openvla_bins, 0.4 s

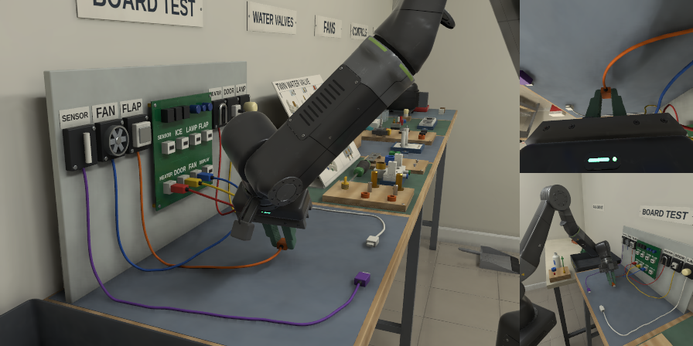R 39 112 835, 21 66 72, -93 -9 36, 17. Camera 1230, 1 -97 -24

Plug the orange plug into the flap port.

122 75 136 128 49 110 0
